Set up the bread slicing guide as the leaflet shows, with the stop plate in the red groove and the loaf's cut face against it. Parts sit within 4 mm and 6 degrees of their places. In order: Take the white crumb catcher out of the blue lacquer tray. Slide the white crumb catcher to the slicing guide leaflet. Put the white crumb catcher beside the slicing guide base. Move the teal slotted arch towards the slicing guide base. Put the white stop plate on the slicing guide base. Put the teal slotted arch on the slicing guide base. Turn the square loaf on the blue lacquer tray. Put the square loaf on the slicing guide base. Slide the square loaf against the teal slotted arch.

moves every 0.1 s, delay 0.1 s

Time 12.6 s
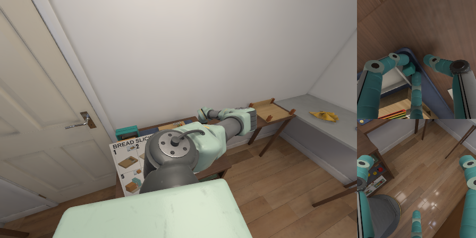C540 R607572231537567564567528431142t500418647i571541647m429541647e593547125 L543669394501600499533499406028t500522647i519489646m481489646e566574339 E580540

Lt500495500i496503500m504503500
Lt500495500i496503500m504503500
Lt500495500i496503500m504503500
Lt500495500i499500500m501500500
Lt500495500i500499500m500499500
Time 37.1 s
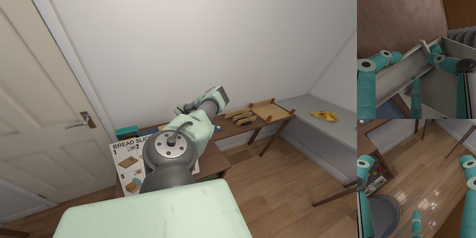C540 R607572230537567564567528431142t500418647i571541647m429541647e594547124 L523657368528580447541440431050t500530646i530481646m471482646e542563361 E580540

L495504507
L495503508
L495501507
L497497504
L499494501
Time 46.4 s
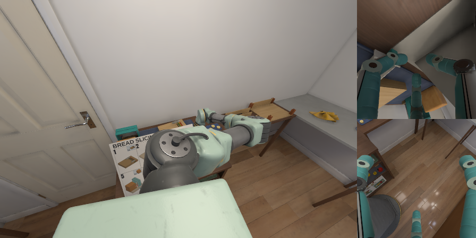C540 R607572231537567564567528431142t500418647i571541647m429541647e593547125 L518658369460589478526488404035t500526646i521488646m478487646e573576328 E580540

L497518502
L492512513500501501500t500501500
L489505522
L487501524
L487499525
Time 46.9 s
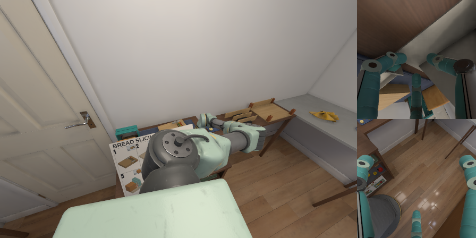C540 R607572231537567564567528431142t500418647i571541647m429541647e593547125 L516664372455587479524489403039t500528647i524486647m476486647e571584326 E580540

L487498525
L488498524
L488498523
L490499519
L492499514
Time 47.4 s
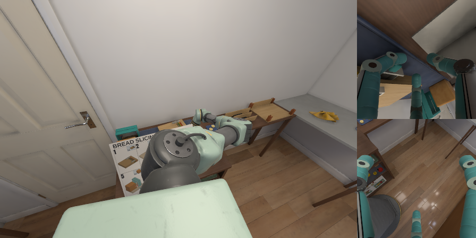C540 R607572231537567564567528431142t500418647i571541647m429541647e593547125 L510664383455587479524489404039t500528647i524486647m476486647e563585336 E580540

L495498510
L496498507
L497498504
hold
hold
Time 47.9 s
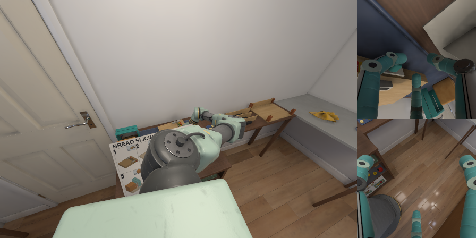C540 R607572231537567564567528431142t500418647i571541647m429541647e594547125 L509664388455587479524489403039t500528647i524486647m476486647e560586340 E580540

hold
L501495494
L504491489t500504500i504498500m496498500
L505483488t500512500i511494500m489494500
L502476491501500499500t500520500i517490500m483490500
L495470496503501496500t500519500i517490500m483490500e511477498
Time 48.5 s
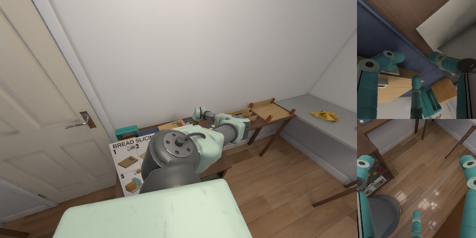C540 R607572231537567564567528431142t500418647i571541647m429541647e594547125 L510660385455587480524490403054t500536647i530483647m470482647e562584338 E580540

L488468499505502492500
L476463504507504489500
L466459507509505487500
L457457510510505486500
L455458510510505486500
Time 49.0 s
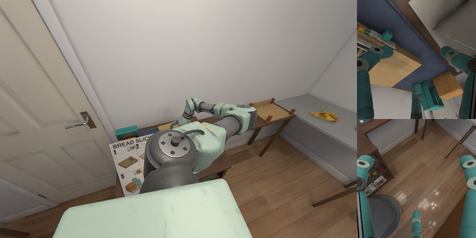C540 R607572231537567564567528431142t500418647i571541647m429541647e593547125 L501645387468594491518497402086t500551647i544475647m456474647e565572340 E580540

L452460511509505488500
L452461511509505489500
L450463511509505490500
L449465510508505491500
L447469509507506494500
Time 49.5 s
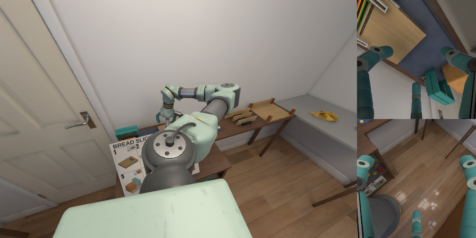C540 R607572231537567564567528431142t500418647i571541647m429541647e594547125 L480628392486599507511509401087t500551647i544475647m456474647e551557356 E580540

L446472508505506496500
L443479506503506498500
L441486504500506500500
L440496501498507500500
L439504498496509500500
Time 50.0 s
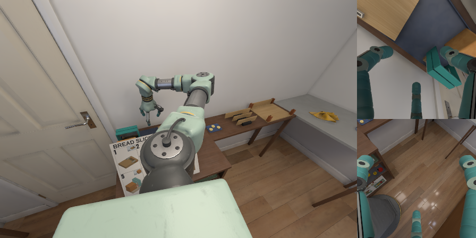C540 R607572230537567564567528431142t500418647i571541647m429541647e594547125 L455618396492599513501513401087t500551647i544475647m456474647e528551368 E580540

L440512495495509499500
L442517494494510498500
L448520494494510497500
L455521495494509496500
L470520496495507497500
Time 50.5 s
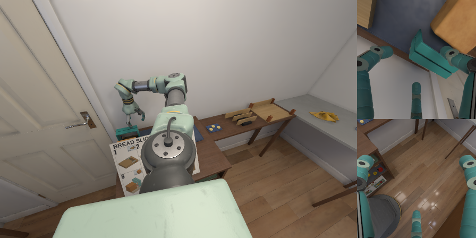C540 R607572230537567564567528431142t500418647i571541647m429541647e594547124 L429626394497600504486504401087t500551647i544475647m456474647e500554373 E580540

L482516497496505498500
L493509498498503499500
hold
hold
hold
